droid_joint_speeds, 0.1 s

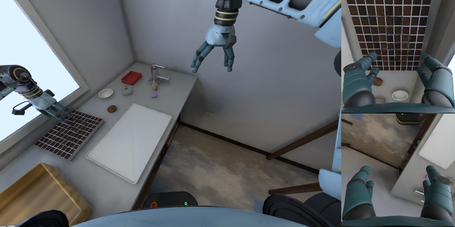R joints 126 28 -112 69 -60 98 127, 539 -182 1135, 0 0 -100, 0 100 0, 112, tips 19 -66 131, 19 66 131, -19 66 131, -19 -66 131. L joints 89 67 -92 65 -89 87 65, 505 519 920, -1 0 -100, 38 92 0, 87, tips 19 52 131, 19 -51 131, -19 -51 131, -19 51 131. Torso joints 673. Base. Camera 130 -3 1367, 62 -4 -78, -5 -100 0

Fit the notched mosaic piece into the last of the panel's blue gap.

[0.00, -0.01, 0.00, -0.01, 0.00, 0.00, -0.01, 0.00, 0.000, 0.000, 0.000, 0.000, 0.000, 0.000, 0.000, 0.000, 0.000, 0.000, 0.000, 0.000, 0.22, 0.10, 0.12, 0.21, -0.04, 0.33, 0.11, 0.20, 0.000, 0.000, 0.000, 0.000, 0.000, 0.000, 0.000, 0.000, 0.000, 0.000, 0.000, 0.000, 0.000, 0.000, 0.000, 0.00]
